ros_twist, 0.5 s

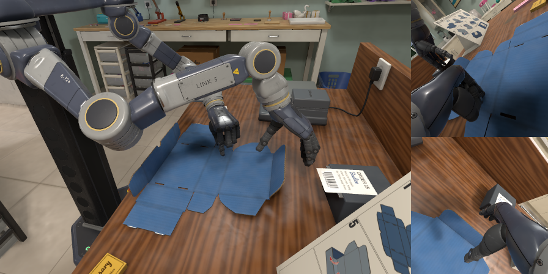R 670 -117 98, -17 -2 -98, 98 13 -17, 96, tips 15 -9 124, 21 102 126, 4 103 125, -12 102 122, -28 98 105. L 502 -40 14, 18 -26 -95, -55 77 -31, 0, tips 21 -44 80, 17 -49 125, 6 -44 74, -10 -40 66, -22 -39 59. Base. Camera 634 -615 448, -26 80 -54, 96 28 -4

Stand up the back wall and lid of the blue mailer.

right_twist: {linear: {x: 0.000, y: -0.001, z: -0.001}, angular: {x: 0.00, y: 0.00, z: 0.00}}
right_gripper: {position: 0.051}
right_thumb: {thumb_x: 0.000, thumb_y: 0.037, thumb_z: 0.000}
right_index: {index_x: 0.000, index_y: -0.037, index_z: 0.001}
right_middle: {middle_x: 0.000, middle_y: -0.039, middle_z: 0.000}
right_ring: {ring_x: 0.000, ring_y: -0.037, ring_z: 0.000}
right_little: {little_x: 0.001, little_y: -0.023, little_z: 0.004}
left_twist: {linear: {x: -0.056, y: -0.063, z: 0.074}, angular: {x: 0.00, y: -0.01, z: -0.04}}
left_gripper: {position: 0.000}
left_thumb: {thumb_x: 0.000, thumb_y: 0.000, thumb_z: 0.000}
left_index: {index_x: 0.003, index_y: 0.025, index_z: -0.003}
left_middle: {middle_x: 0.000, middle_y: 0.000, middle_z: 0.000}
left_ring: {ring_x: 0.000, ring_y: 0.000, ring_z: 0.000}
left_little: {little_x: 0.000, little_y: 0.000, little_z: 0.000}
cmd_vel: {linear: {x: 0.000, y: 0.000}, angular: {z: -0.002}}
